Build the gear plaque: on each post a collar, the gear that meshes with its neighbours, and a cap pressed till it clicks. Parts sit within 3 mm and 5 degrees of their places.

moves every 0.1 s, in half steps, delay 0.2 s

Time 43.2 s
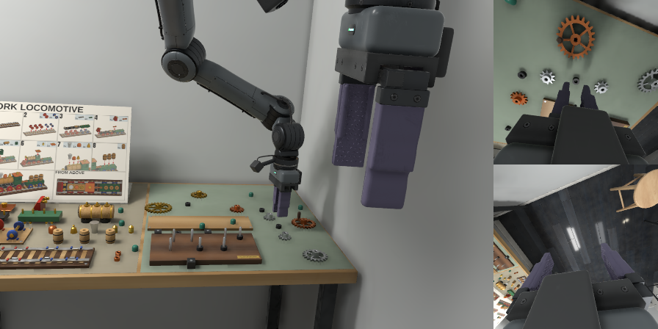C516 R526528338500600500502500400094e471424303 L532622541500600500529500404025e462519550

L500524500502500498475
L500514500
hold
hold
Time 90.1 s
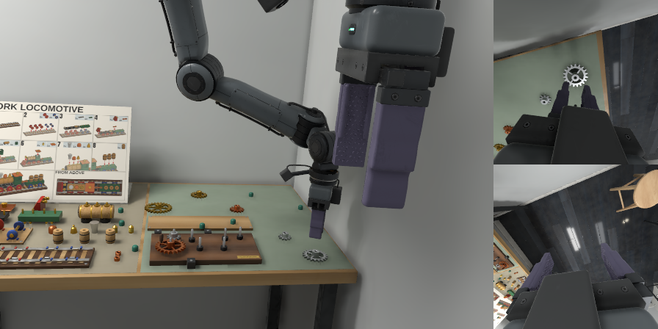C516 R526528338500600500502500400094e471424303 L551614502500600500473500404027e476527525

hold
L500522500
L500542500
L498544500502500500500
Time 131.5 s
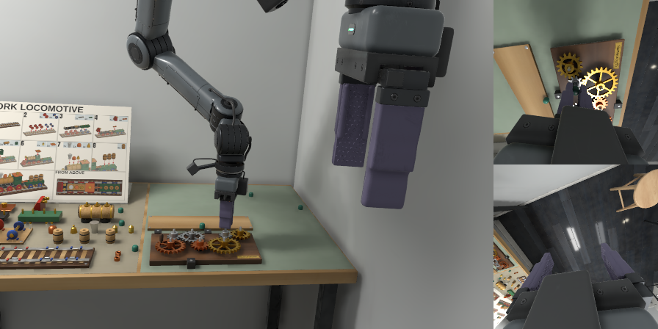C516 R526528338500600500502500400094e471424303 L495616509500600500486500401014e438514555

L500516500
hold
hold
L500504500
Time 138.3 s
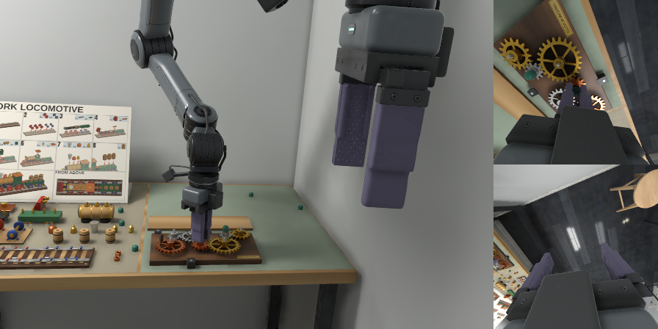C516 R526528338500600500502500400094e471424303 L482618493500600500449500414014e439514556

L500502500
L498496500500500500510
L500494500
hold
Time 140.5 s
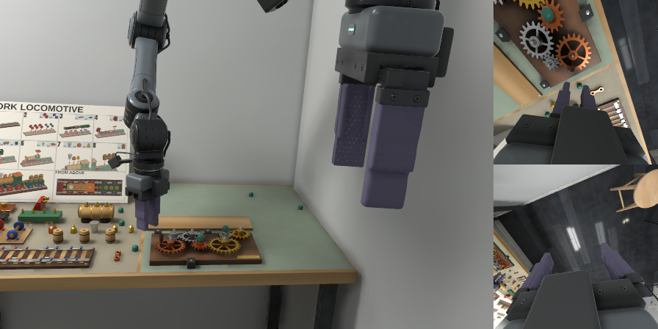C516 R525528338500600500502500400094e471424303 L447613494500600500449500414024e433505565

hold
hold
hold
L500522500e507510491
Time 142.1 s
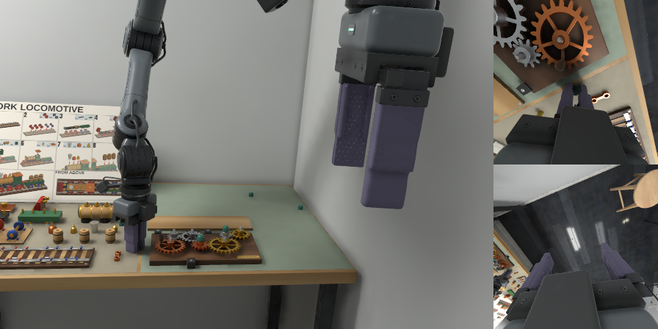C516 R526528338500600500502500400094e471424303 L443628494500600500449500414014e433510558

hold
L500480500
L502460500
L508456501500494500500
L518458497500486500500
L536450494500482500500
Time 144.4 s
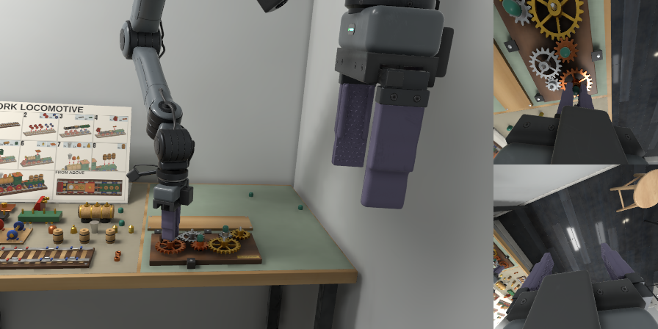C516 R525528338500600500502500400094e471424303 L464617490500600500477500403014e432511557

hold
hold
L498502500
L498496500500500500510
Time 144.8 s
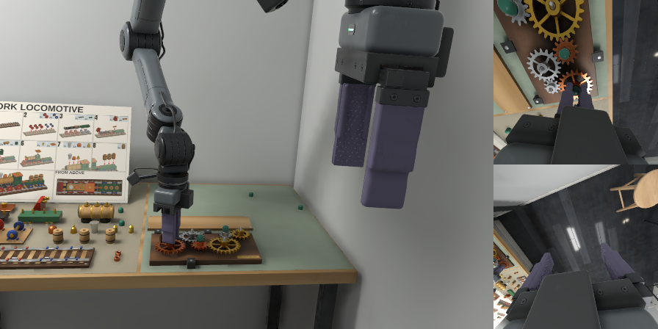C516 R526528338500600500502500400094e471424303 L465618490500600500477500403014e432511556

hold
L498494500
hold
hold
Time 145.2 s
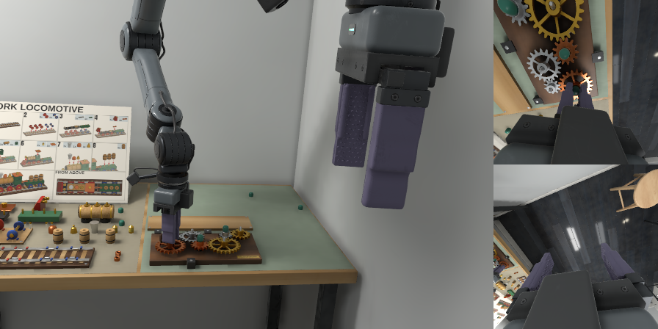C516 R526528338500600500502500400094e471424303 L465618490500600500477500403014e432511557

hold
hold
hold
L500486500
L498474502
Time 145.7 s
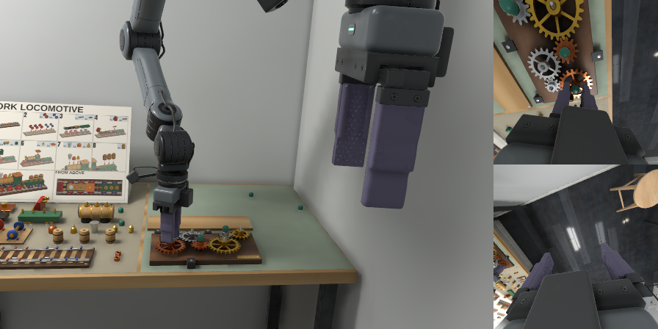C516 R526528338500600500502500400094e471424303 L464617490500600500477500403024e432511557

L486476514
L472482529
L451488549
L434492566
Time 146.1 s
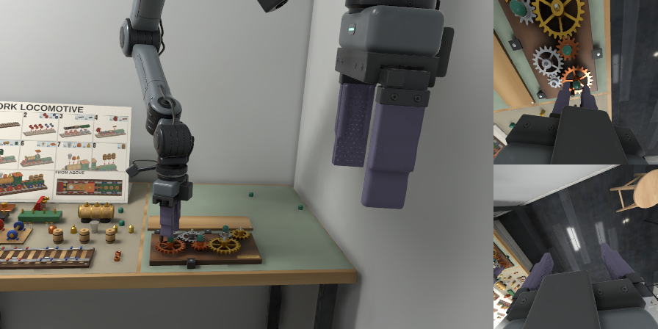C516 R526528338500600500502500400094e471424303 L462613492500600500477500403024e430506562

L425496573
L427500573
L427500573
L427502573
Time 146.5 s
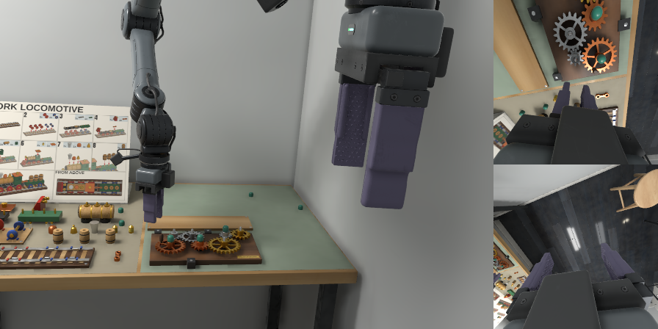C516 R526528338500600500502500400094e471424303 L446611509500600500477500403024e429494572

L429508571
L434512566
L451514549
L470512529
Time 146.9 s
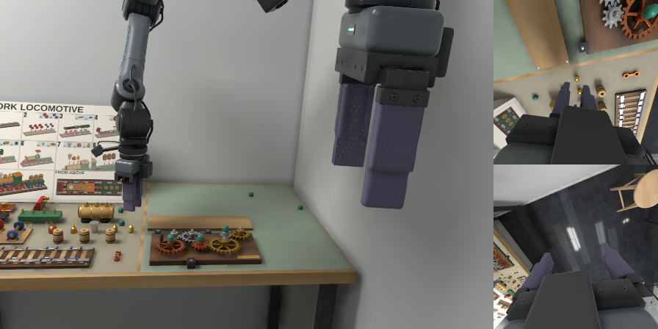C516 R526528338500600500502500400094e471424303 L432612523500600500477500403024e428485577

L488506512
hold
hold
hold
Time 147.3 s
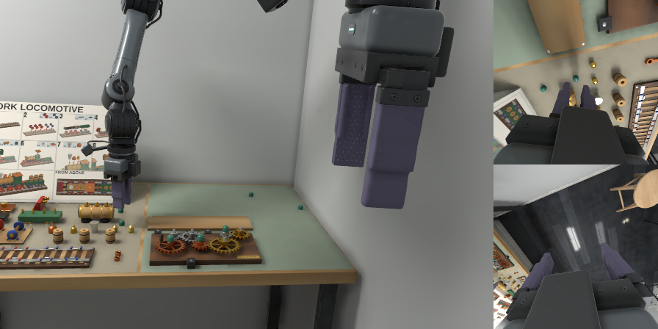C516 R526528338500600500502500400094e471424303 L427614528500600500477500403024e427484578

L502524498
L502546498e496534478
L501550496e498536476
L502542500
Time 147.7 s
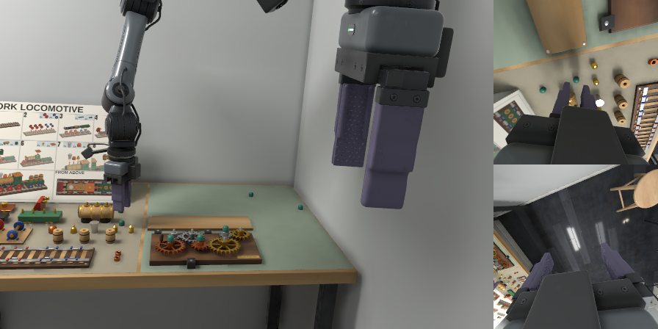C516 R525528338500600500502500400094e471424303 L427619528500600500477500403024e427488575

L500532502
L500524500500500500476
L502514500
L500506500
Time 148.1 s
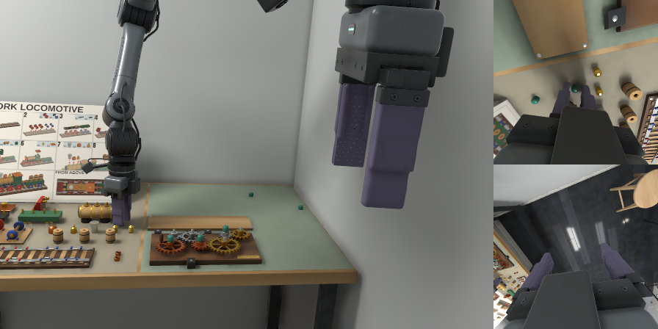C516 R526528338500600500502500400094e471424303 L427627528500600500477500403024e426493571

hold
hold
L500500500
hold
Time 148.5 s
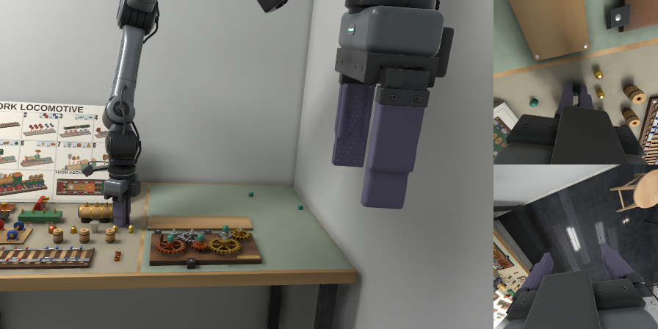C516 R526528338500600500502500400094e471424303 L427628528500600500477500403014e426494571

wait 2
L500480500
L502460500
L508454497
L516456487
L533448476
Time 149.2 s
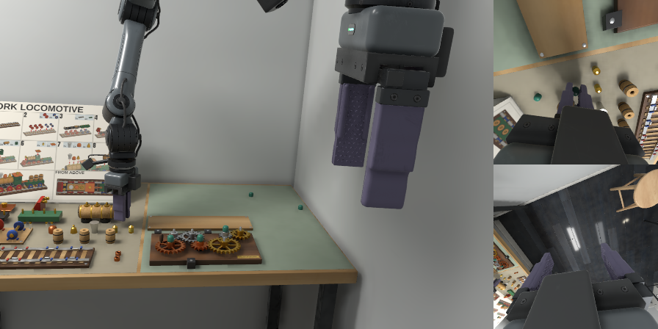C516 R525528338500600500502500400094e471424303 L428621528500600500477500403014e427489575

L553442467
L570462456
L580486446
L584498442
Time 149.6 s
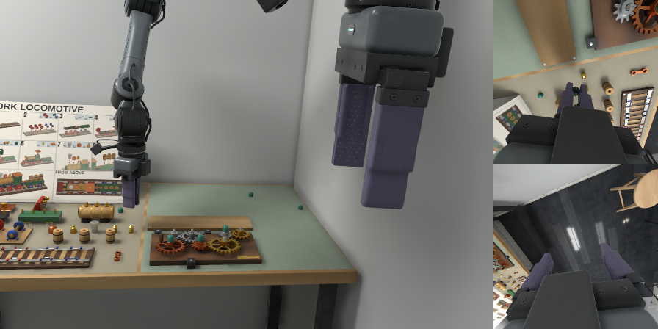C516 R526528338500600500502500400094e471424303 L438610521500600500477500403014e430486578

L584502444
L582504446
L575506449500498500500
L555506463
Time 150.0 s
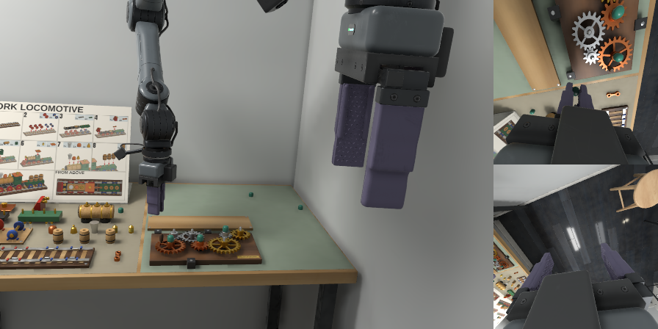C516 R526528338500600500502500400094e471424303 L456610508500600500477500403014e432496572

L533504478
L515502491
hold
hold
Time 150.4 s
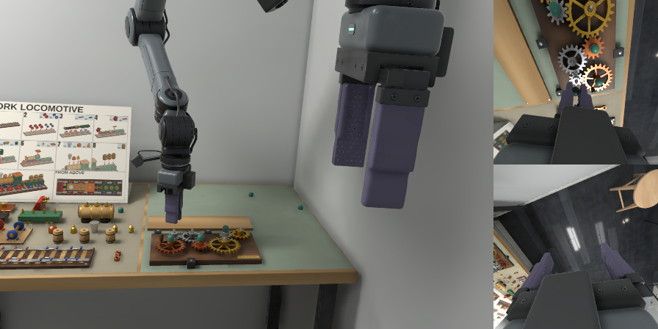C516 R526528338500600500502500400094e471424303 L465611502500600500478500403014e433502567

hold
L500510498
L502520498e509510492
L502522500
L500518502
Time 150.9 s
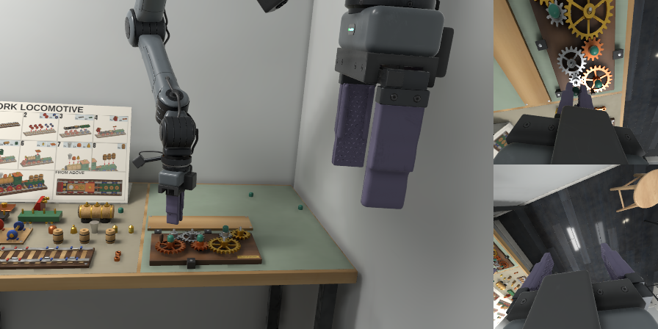C516 R525528338500600500502500400094e471424303 L465613502500600500478500403014e433503566

L498516500
L500514498
L500516500
L500514500
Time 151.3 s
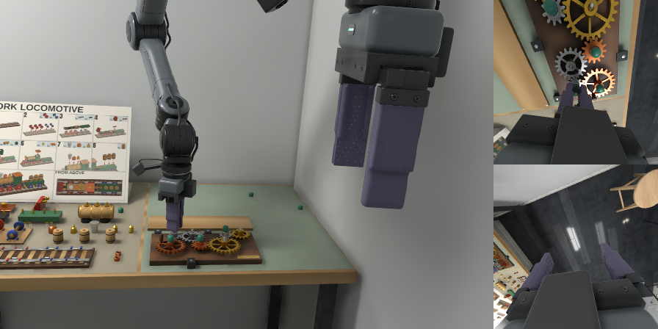C516 R526528338500600500502500400094e471424303 L465617502500600500478500402014e434505565

L500512500
L500510500
L500504500
L500496500500500500510
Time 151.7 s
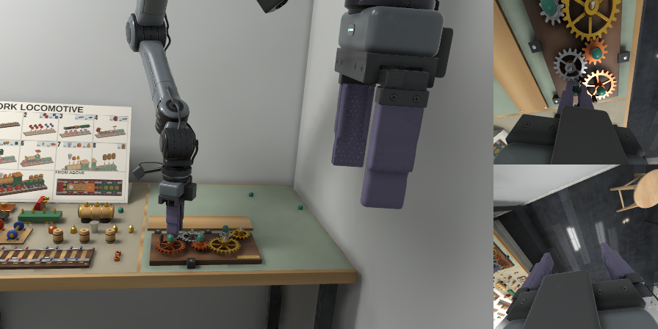C516 R525528338500600500502500400094e471424303 L465618502500600500478500402014e434505564

hold
hold
hold
hold
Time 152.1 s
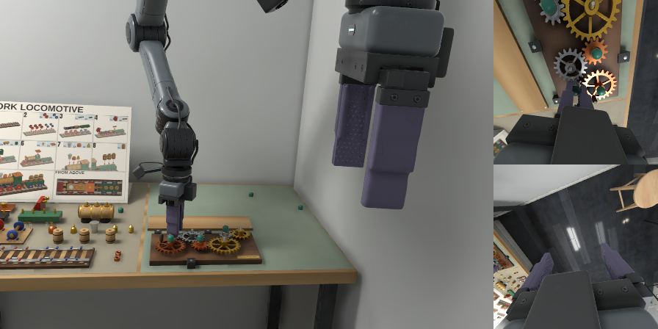C516 R526528338500600500502500400094e471424303 L465618502500600500478500402023e434505564

hold
hold
hold
L500484500
L498472502
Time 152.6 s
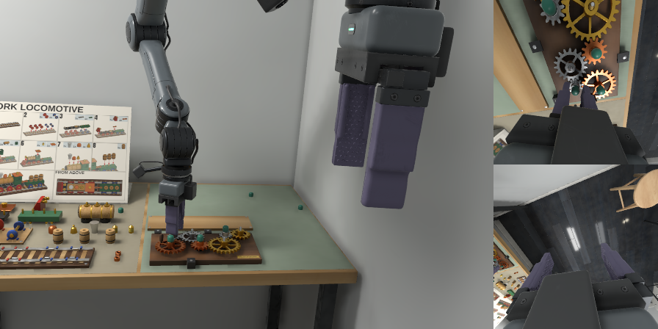C516 R526528338500600500502500400094e471424303 L465617502500600500478500402024e434505564

L486474514
L472482529
L451488549
L436494565
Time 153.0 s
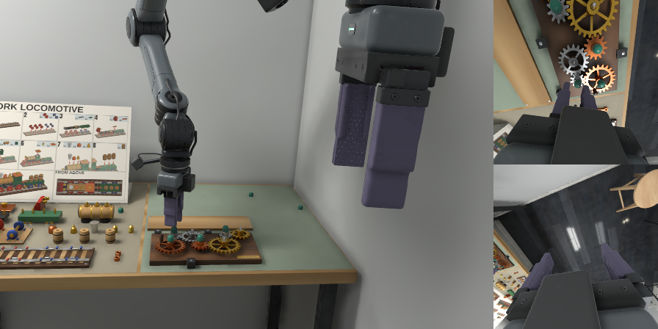C516 R526528338500600500502500400094e471424303 L462612505500600500478500402024e433500569

L427496575
L428498577
L429500575
L429502575
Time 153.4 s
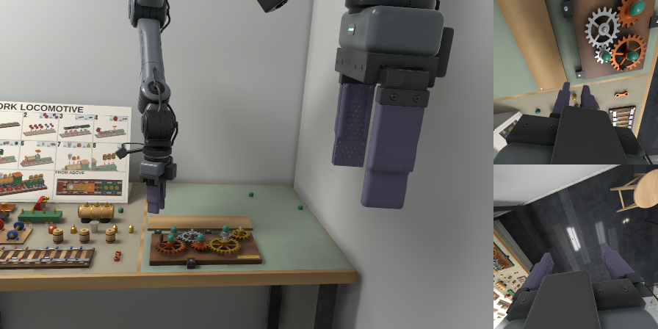C516 R526528338500600500502500400094e471424303 L445611523500600500478500402024e432487578

L427500575
L429500573
L433508572
L436514567
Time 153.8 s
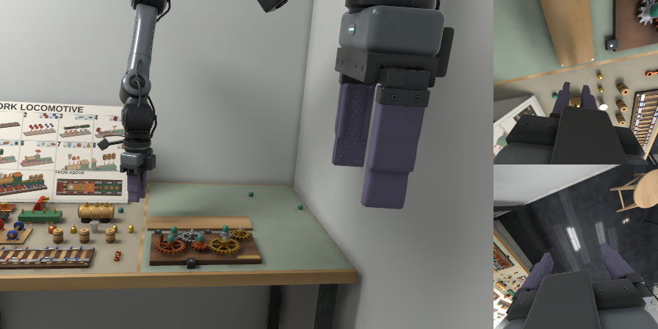C516 R526528338500600500502500400094e471424303 L431611537500600500478500402024e432478582

L451514549
L472510529
L490506512
hold
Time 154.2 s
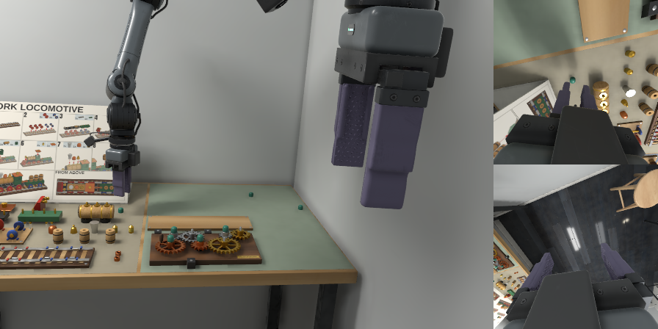C516 R526528338500600500502500400094e471424303 L421614549500600500478500402024e430476583

hold
L500500498
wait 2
L500524502500502500500e499520492
L501546504e491536481
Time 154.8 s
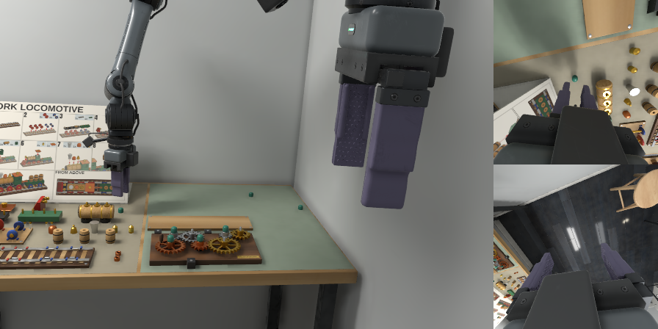C516 R526528338500600500502500400094e471424303 L420614549500600500478500402024e430476583

L500550500e488538478
L498542500
L502532500
L502522502502500500476
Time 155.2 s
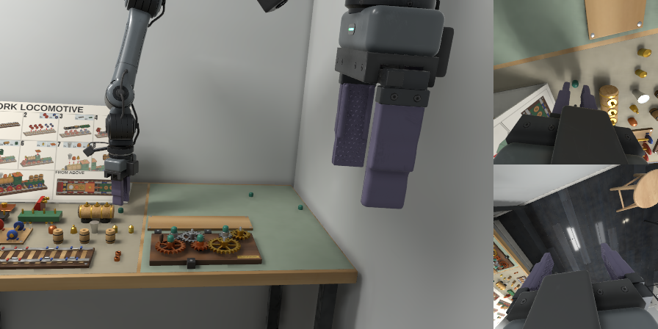C516 R525528338500600500502500400094e471424303 L420623549500600500477500403024e428484578

L500514502
hold
hold
hold
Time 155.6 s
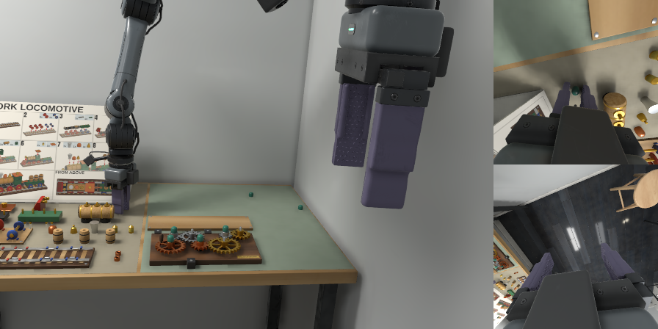C516 R526528338500600500502500400094e471424303 L421628549500600501477501403020e427487576

hold
hold
L500480500
L502460500
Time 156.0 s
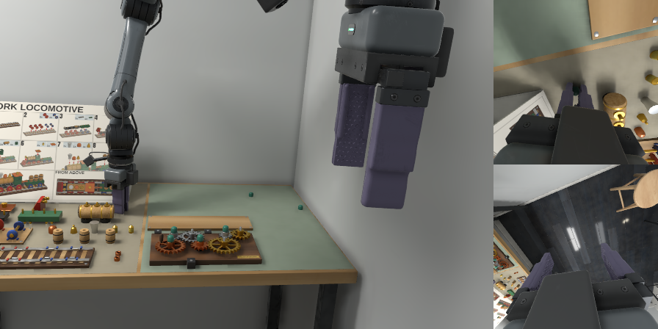C516 R526528338500600500502500400094e471424303 L421627549500600501477501403014e427487576

L507454495
L516456485
L534448472
L552442459
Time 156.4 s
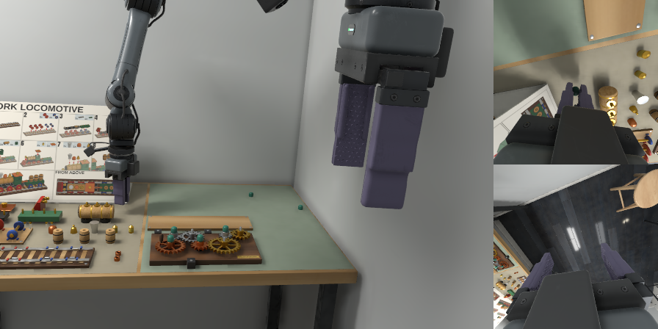C516 R525528338500600500502500400094e471424303 L422618548500600501477501403014e430480581

L566460447
L577488437
L582500432
L582500432498500500500
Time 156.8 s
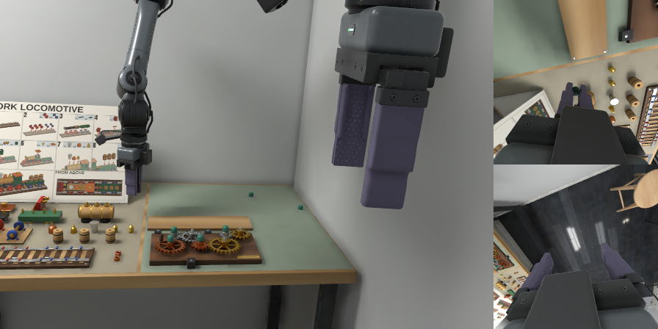C516 R526528338500600500502500400094e471424303 L438610535500600501477501403014e434478583

L582500434
L582500434
L580500432
L580502434
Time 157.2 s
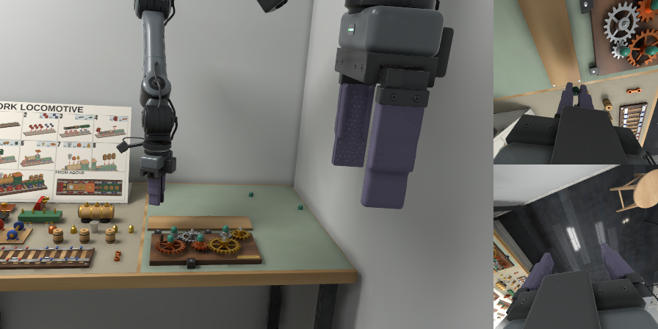C516 R526528338500600500502500400094e471424303 L454610522500600500477500403014e435487579

L579504436e516562461
L573504441
L556504456
L532504472
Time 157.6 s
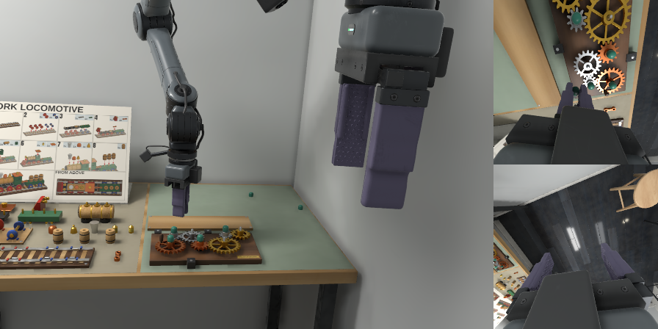C516 R526528338500600500502500400094e471424303 L473610506500600500477500403014e437500570

L514504488
hold
hold
hold
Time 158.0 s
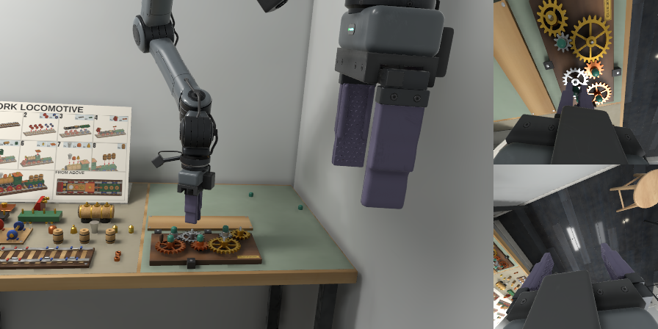C516 R525528338500600500502500400094e471424303 L476611504500600500477500403014e438505567

hold
L498510500
L498520500
L500520500
L500518500
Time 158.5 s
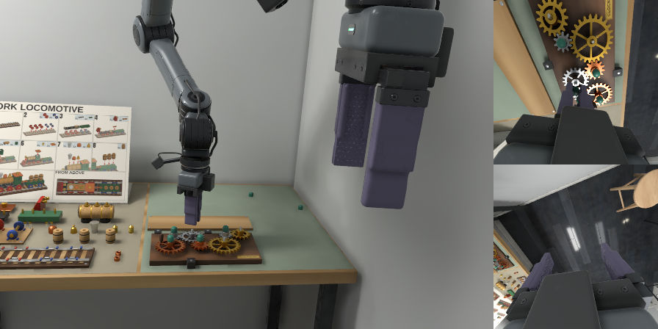C516 R526528338500600500502500400094e471424303 L475614504500600500477500403014e438505566

L500516500
L500516500
L502516500
L500516500
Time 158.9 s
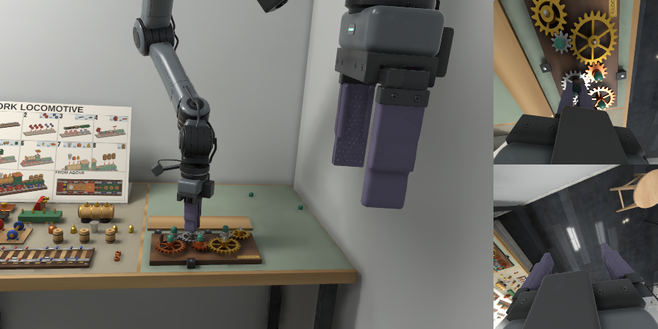C516 R526528338500600500502500400094e471424303 L476617504500600500477500403014e439507565

hold
L498508500
L498502500
L498496500500500500510
L498494500
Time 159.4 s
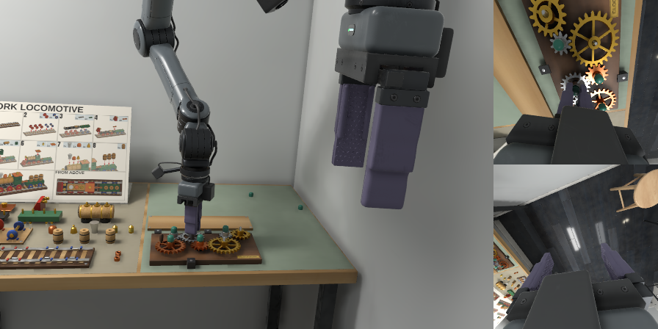C516 R526528338500600500502500400094e471424303 L476618504500600500477500403014e439507564

hold
hold
hold
hold
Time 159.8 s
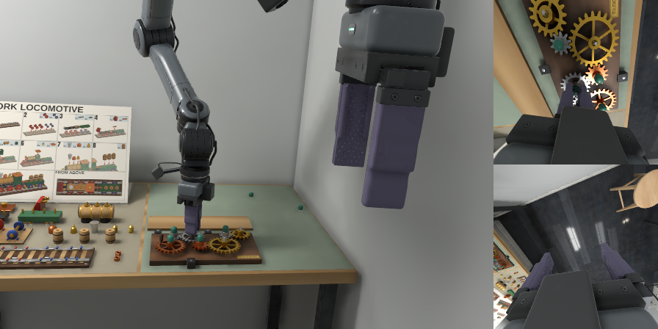C516 R526528338500600500502500400094e471424303 L476618504500600500477500403015e439507564

hold
hold
L500486500
L502474502
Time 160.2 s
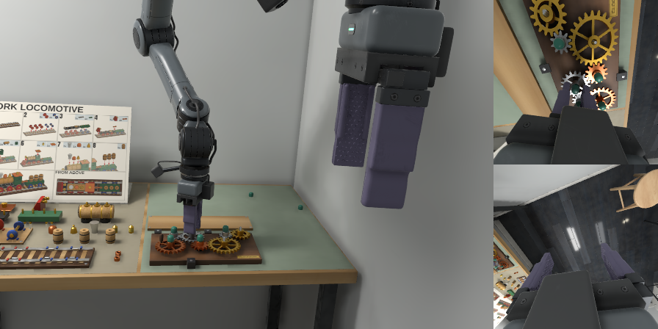C516 R526528338500600500502500400094e471424303 L475617504500600500477500403024e439507564

L507476519
L515482540
L526488569
L535494589e520462537
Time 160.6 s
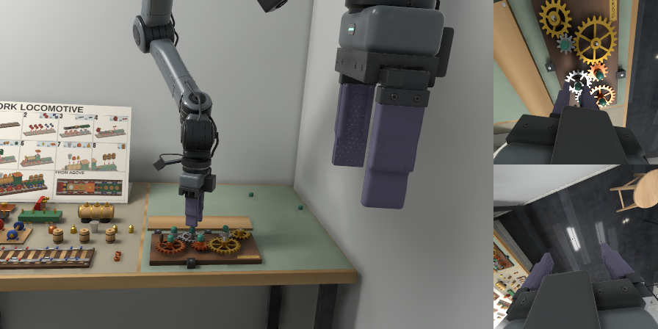C516 R525528338500600500502500400094e471424303 L477612508500600500477500403024e438503568

L539496601e527460538
L541498601
L539500599
L537500601
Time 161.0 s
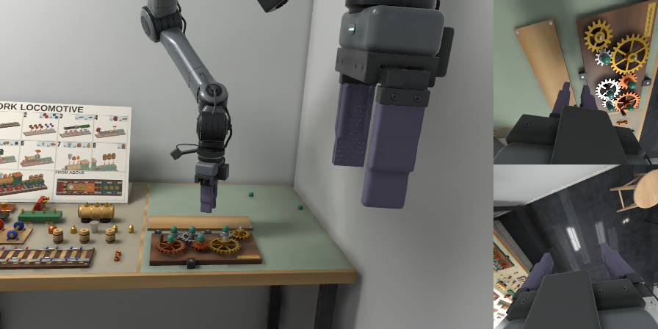C516 R526528338500600500502500400094e471424303 L487611532500600500477500403024e443495576

L539500601
L539500601
L539500599
L539500601
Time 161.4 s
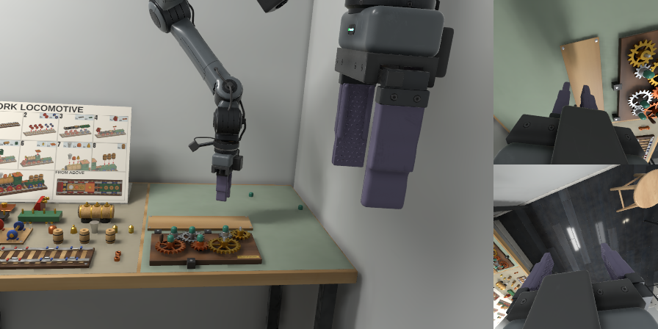C516 R526528338500600500502500400094e471424303 L494611551500600500477500403024e448488581

L539500601
L539498601
L539498599
L539502599
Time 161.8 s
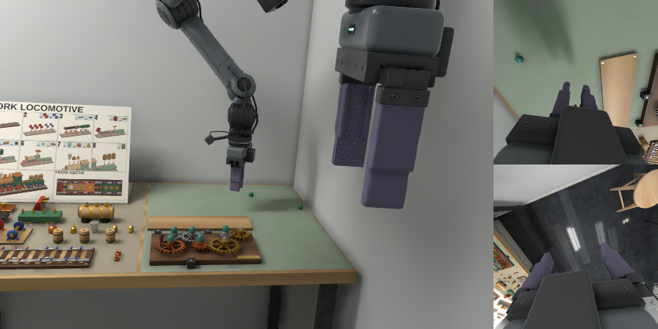C516 R526528338500600500502500400094e471424303 L503611574500600500477500403024e452486582

L536508597
L535512588
L525512563
L514510538
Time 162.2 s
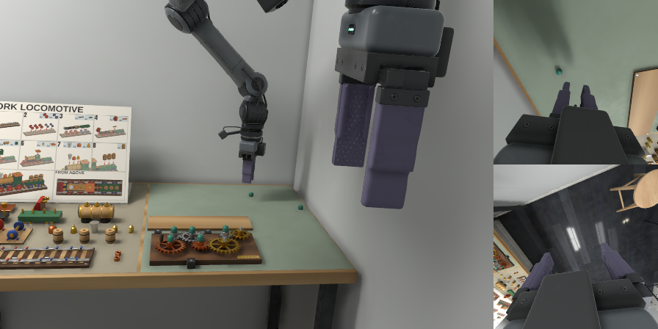C516 R526528338500600500502500400094e471424303 L512613597500600499477500403024e460490580

L505508517
hold
L500500500
hold
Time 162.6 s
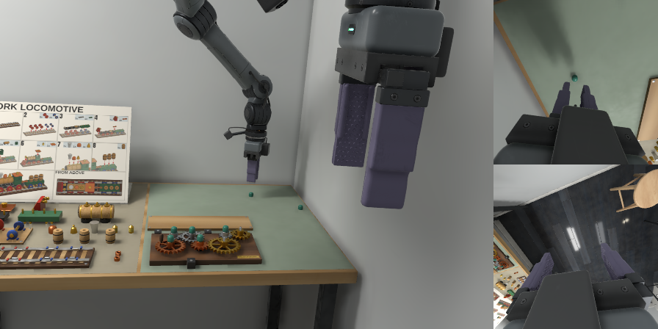C516 R525528338500600500502500400094e471424303 L513614600500600500477500403024e464493578

hold
hold
L501524504500498500500
L501546504
L502550498
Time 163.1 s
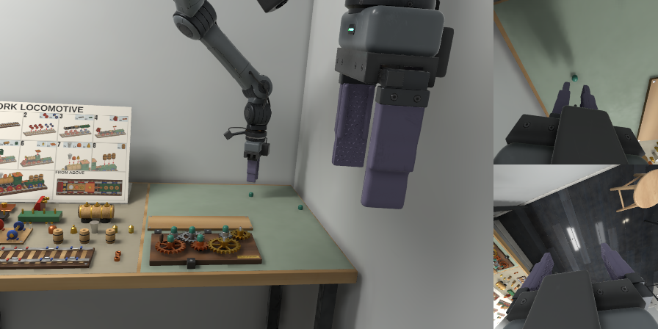C516 R526528338500600500502500400094e471424303 L513618601500600500478500403024e465494577

L500542500
L500534502
L502526500500500500476
L500514500
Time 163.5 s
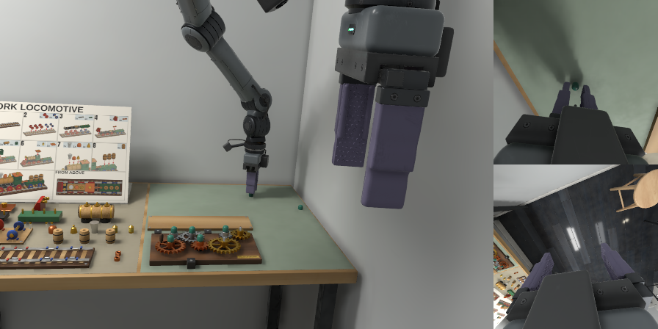C516 R526528338500600500502500400094e471424303 L513626601500600500478500403024e473501570

L500506502
hold
hold
hold
